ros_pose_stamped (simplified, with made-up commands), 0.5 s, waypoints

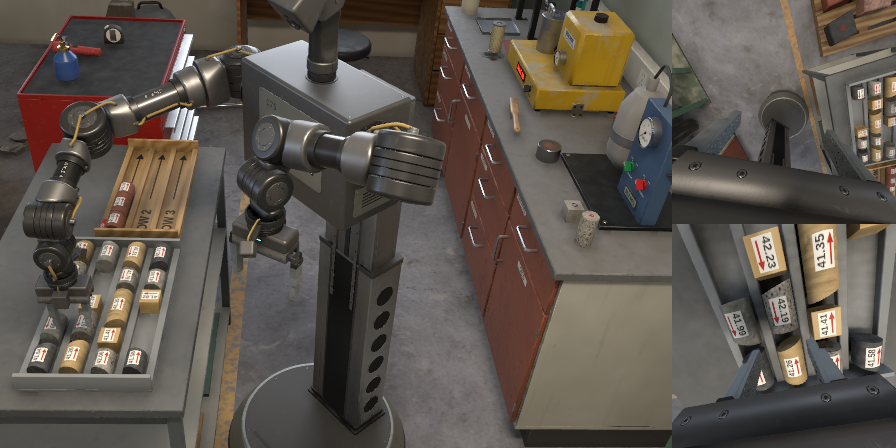R 603 -193 924, -1 0 -100, -78 63 1, 59. L 385 247 1242, 0 0 -100, 34 -94 0, 110. Base. Camera 978 1039 2128, -55 -57 -61, -75 66 5
right_pose: {position: {x: 0.6033, y: -0.1932, z: 0.9240}, orientation: {x: 0.432, y: -0.902, z: -0.002, w: 0.003}}
right_gripper: {position: 0.0592}
left_pose: {position: {x: 0.3849, y: 0.2467, z: 1.2417}, orientation: {x: -0.985, y: -0.175, z: 0.000, w: 0.000}}
left_gripper: {position: 0.1100}
base: {forward: 0.0000, left: 0.0000, turn_left: 0.000}

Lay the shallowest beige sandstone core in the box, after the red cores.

right_pose: {position: {x: 0.6375, y: -0.1454, z: 0.9096}, orientation: {x: 0.428, y: -0.904, z: 0.000, w: 0.000}}
left_pose: {position: {x: 0.3849, y: 0.2468, z: 1.2417}, orientation: {x: -0.985, y: -0.175, z: 0.000, w: 0.000}}
